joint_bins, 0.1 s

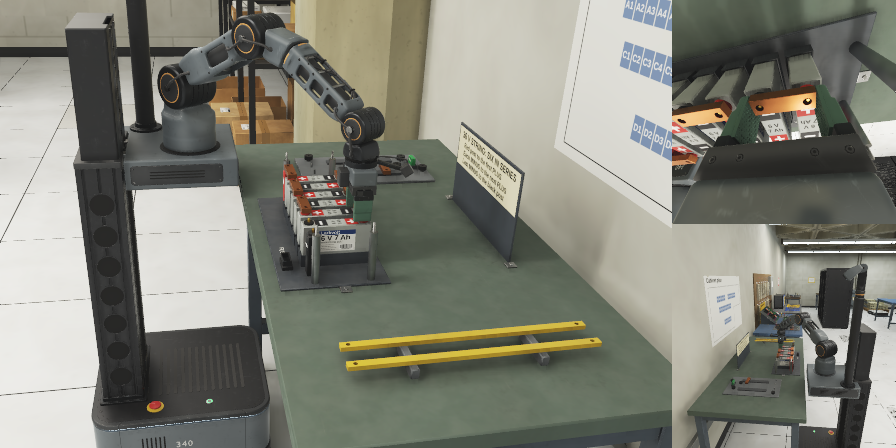R joints 52 52 68 0 60 -51, 414 -458 118, 0 0 -100, -3 -100 0, 69. Torso joints 579. Base. Camera 55 -1826 739, 20 88 -42, 98 -20 4

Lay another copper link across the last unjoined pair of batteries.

128 128 128 128 128 128 228 128 128 128 128
